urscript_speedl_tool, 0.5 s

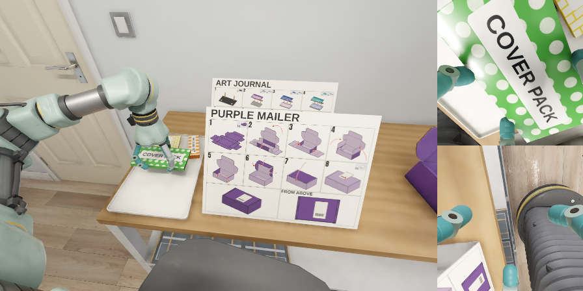R 461 327 110, 1 100 0, -70 0 -72, 85, tips 0 -51 147, 44 25 147, -44 26 146. L -186 393 393, 1 100 1, 12 -1 99, 94, tips 0 72 145, 37 -26 146, -39 -27 147. Base. Head 16 40. Camera 477, 0 64 76, 100 0 0

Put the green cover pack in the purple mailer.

speedl(in_tool([0.001, 0.000, 0.000, 0.00, 0.00, 0.00]), a=5) # right
rq_move(101) # right
set_thumb([0.000, 0.000, 0.000]) # right
set_index([0.000, 0.000, 0.000]) # right
set_middle([0.000, 0.000, 0.000]) # right
speedl(in_tool([-0.001, -0.001, -0.045, 0.00, 0.01, -0.02]), a=5) # left
rq_move(114) # left
set_thumb([0.000, 0.000, 0.000]) # left
set_index([0.000, 0.000, 0.000]) # left
set_middle([0.000, 0.000, 0.000]) # left
set_base([0.000, 0.000, 0.000])
set_head([0.00, 0.00])
